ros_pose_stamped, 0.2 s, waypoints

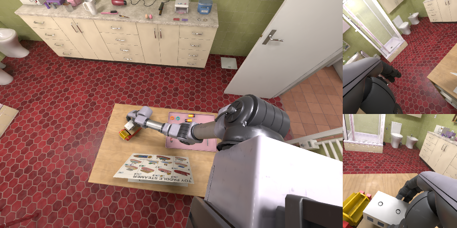R 579 -261 100, 13 35 -93, 94 -33 0, 45, tips 16 17 124, 23 77 125, 5 77 125, -12 43 56, -28 40 51. L 242 294 698, 0 0 -100, -100 0 0, 96, tips 15 12 123, 26 -105 124, 5 -106 125, -16 -106 122, -40 -102 103. Base. Head -69 65. Camera 181 -56 980, 15 -39 -91, -94 -35 0
right_pose: {position: {x: 0.5794, y: -0.2611, z: 0.0997}, orientation: {x: -0.801, y: -0.569, z: -0.155, w: 0.109}}
right_gripper: {position: 0.0455}
right_thumb: {thumb_x: 0.0156, thumb_y: 0.0168, thumb_z: 0.1243}
right_index: {index_x: 0.0232, index_y: 0.0774, index_z: 0.1252}
right_middle: {middle_x: 0.0050, middle_y: 0.0772, middle_z: 0.1252}
right_ring: {ring_x: -0.0118, ring_y: 0.0434, ring_z: 0.0558}
right_little: {little_x: -0.0278, little_y: 0.0404, little_z: 0.0510}
left_pose: {position: {x: 0.2417, y: 0.2938, z: 0.6979}, orientation: {x: -0.707, y: 0.707, z: 0.000, w: 0.000}}
left_gripper: {position: 0.0960}
left_thumb: {thumb_x: 0.0150, thumb_y: 0.0120, thumb_z: 0.1231}
left_index: {index_x: 0.0259, index_y: -0.1054, index_z: 0.1244}
left_middle: {middle_x: 0.0050, middle_y: -0.1062, middle_z: 0.1253}
left_ring: {ring_x: -0.0161, ring_y: -0.1064, ring_z: 0.1217}
left_little: {little_x: -0.0397, little_y: -0.1020, little_z: 0.1032}
base: {forward: 0.0000, left: 0.0000, turn_left: 0.000}
head: {pan: -1.209, tilt: 1.140}

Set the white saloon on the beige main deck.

right_pose: {position: {x: 0.5796, y: -0.2610, z: 0.0803}, orientation: {x: -0.801, y: -0.568, z: -0.155, w: 0.108}}
right_gripper: {position: 0.0306}
right_thumb: {thumb_x: 0.0202, thumb_y: 0.0567, thumb_z: 0.1105}
right_index: {index_x: 0.0213, index_y: 0.0567, index_z: 0.1204}
right_middle: {middle_x: 0.0050, middle_y: 0.0558, middle_z: 0.1183}
right_ring: {ring_x: -0.0117, ring_y: 0.0434, ring_z: 0.0558}
right_little: {little_x: -0.0276, little_y: 0.0405, little_z: 0.0510}
left_pose: {position: {x: 0.2415, y: 0.2936, z: 0.6977}, orientation: {x: -0.707, y: 0.707, z: 0.000, w: 0.000}}
head: {pan: -1.207, tilt: 1.140}
